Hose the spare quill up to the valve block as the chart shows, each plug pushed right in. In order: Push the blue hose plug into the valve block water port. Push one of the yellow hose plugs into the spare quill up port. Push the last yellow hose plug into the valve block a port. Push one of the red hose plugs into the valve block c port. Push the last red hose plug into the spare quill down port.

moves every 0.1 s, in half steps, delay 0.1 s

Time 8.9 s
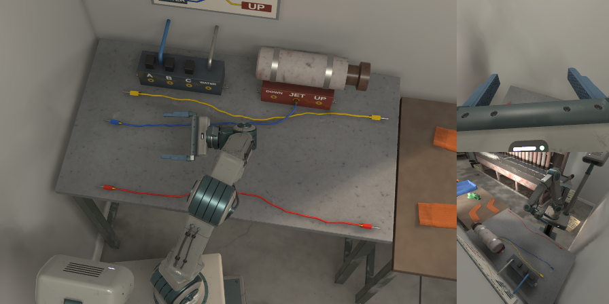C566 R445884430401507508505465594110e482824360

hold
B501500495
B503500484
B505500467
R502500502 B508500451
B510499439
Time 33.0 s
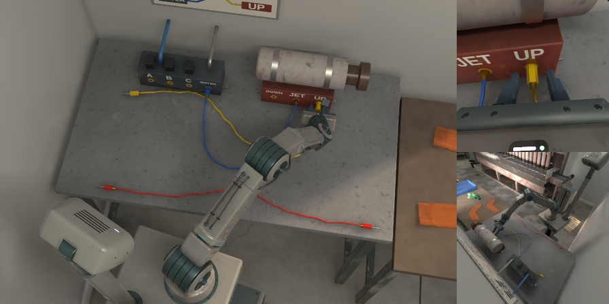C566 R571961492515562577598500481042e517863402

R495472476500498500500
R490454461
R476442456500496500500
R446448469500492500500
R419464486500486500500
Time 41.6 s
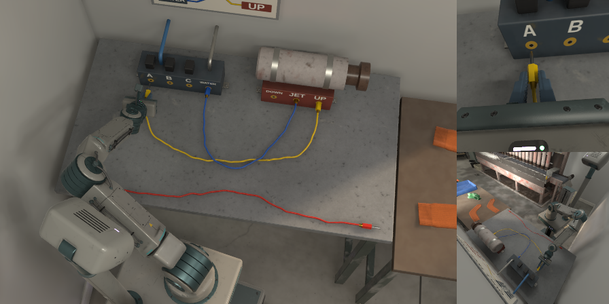C566 R420961508512563576599500485016e396870395

R505500521
R502500520
R501498522e506508513
R502498523
R502498528
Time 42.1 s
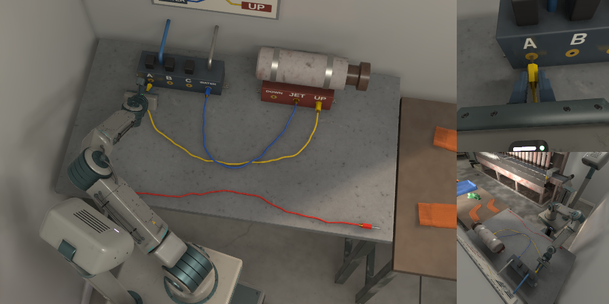C566 R421961513512564576599500484016e398871399

R502498530
R503498535
R504498541
R503500539
R503500532
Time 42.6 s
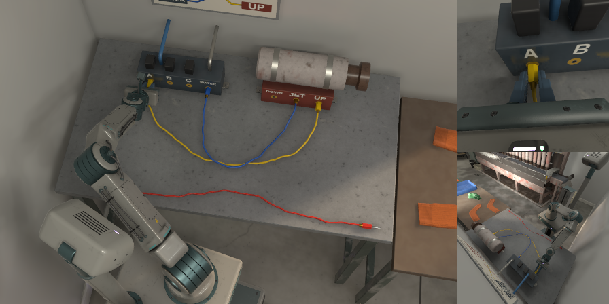C566 R422961518512565575599499484016e404870404

hold
hold
hold
R501500519
R500500510
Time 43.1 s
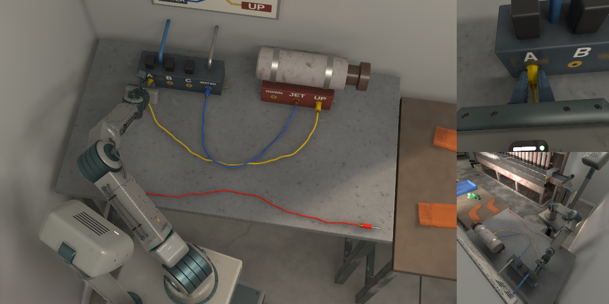C566 R422961518512565575599500484015e404870404

R500500503
R498500494
hold
hold
R499498496
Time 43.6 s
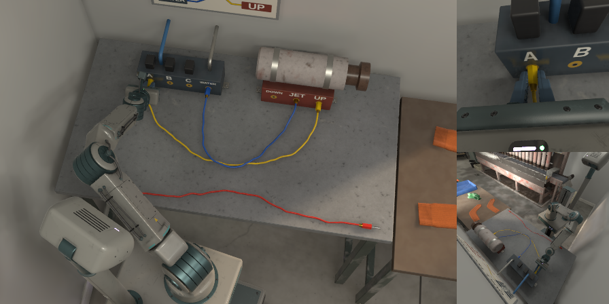C566 R422961518512563576599500485014e401871402

hold
R498498494500500500528
hold
hold
hold
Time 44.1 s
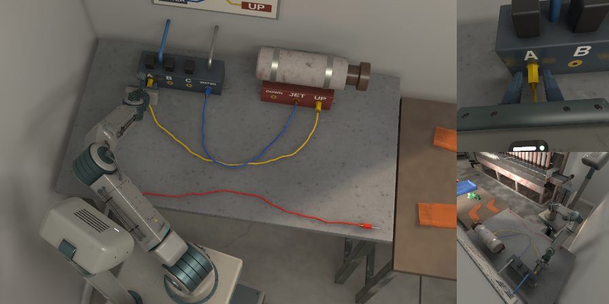C566 R421961517511563576599500485042e401871402

R503502500
hold
R503500500
hold
hold
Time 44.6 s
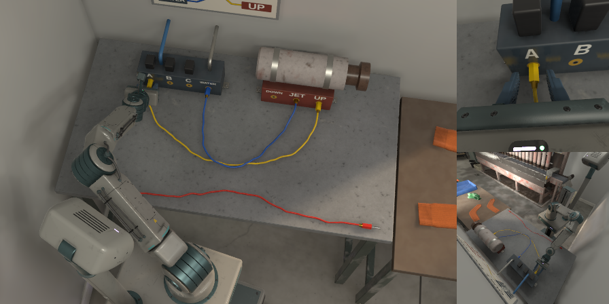C566 R422961517511563576599500485042e401871402

R498486487
R496470473
R493452459500498500500
R491444445500496500500
R487450433500486500500
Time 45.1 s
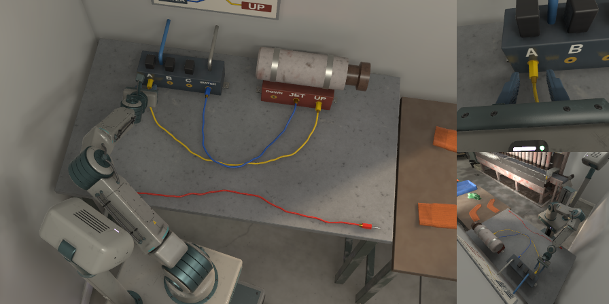C566 R421955512511563577599500486042e400866397

R484462425500474500500
R485480427500468500500
R485492430499464498500
R484496433499464498500
R484498433498464501500
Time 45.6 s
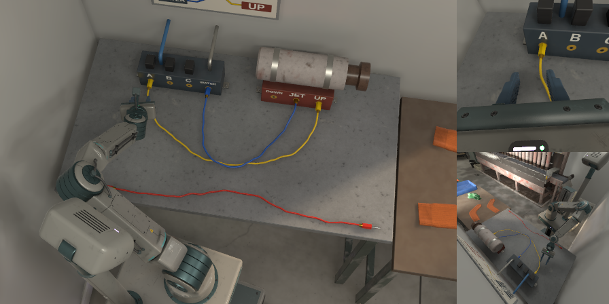C566 R416946491490564577599499513042e397854380

R484500433498462501500
R486502434499462498500
R484504433499464498500e509484489
R485506430498464501500e507488493
R485508430498462501500
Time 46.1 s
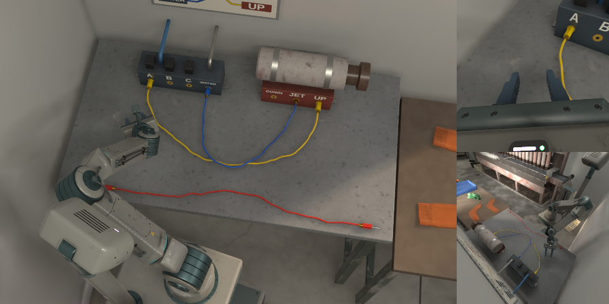C566 R412946475468564569590499543042e399849376

R486510432500462500500
R486510432499464498500
R485512430499464498500e508496504
R486514429500462500500e503502508
R487518429499462498500e502504510
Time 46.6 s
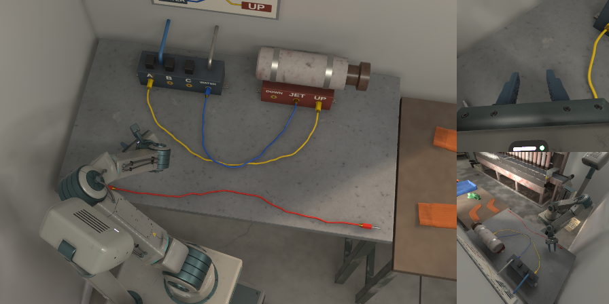C566 R408949453445565552568499573042e401847376

R486518432499462498500e502506513
R487518433497462500500e499510516
R489522432497464500500e496514515
R489524429500464500500e492516513
R490524426500464500500e491516511
